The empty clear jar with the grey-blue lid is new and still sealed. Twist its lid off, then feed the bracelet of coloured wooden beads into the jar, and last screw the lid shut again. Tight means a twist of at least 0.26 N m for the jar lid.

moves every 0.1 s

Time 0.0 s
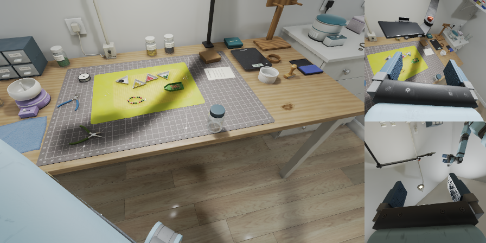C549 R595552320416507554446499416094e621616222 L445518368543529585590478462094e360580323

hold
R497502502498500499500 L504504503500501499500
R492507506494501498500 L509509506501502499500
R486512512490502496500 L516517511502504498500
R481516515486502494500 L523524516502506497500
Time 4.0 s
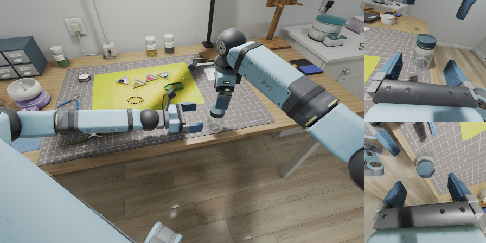C549 R532605369500600500510500599094e586572285 L516625366598509517517500402094e377596330

R500501500500507500500
hold
R500500500
R500500500500500500494
R500505500 L505503501
R500513500500499500485 L511507502
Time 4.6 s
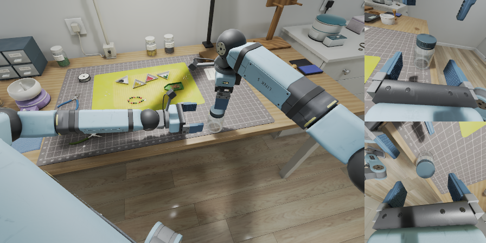C549 R532606369500600500514500599092e586572285 L516625366598509517517500402094e378596331

R500521501 L519511504
R500527501500500500495 L526515505500500501493
R499527500 L530513506
R500523500 L529509505500500500494
R500517500 L524504504
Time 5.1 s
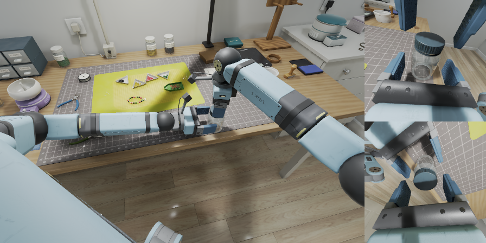C549 R532618369500600500513500599074e584578284 L530632369598509517517500401084e391604334

R500512500 L518502503
R500507500 L511500502
R500503500500500500497 L504500501
R500500500500500500497
R500499500500500500497
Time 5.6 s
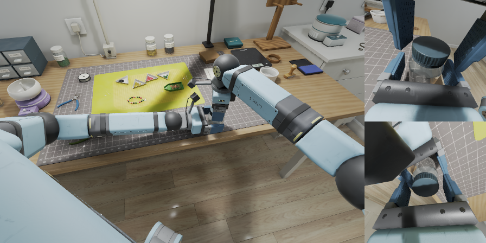C549 R532622369500600500513500599071e583579283 L535632370598509517517500402084e396605336

hold
L500500500
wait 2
R500500500500500500460 L500500500500500500460
R500500500500500500460 L500500500500500500460
R500500500500500500460 L500500500500500500460
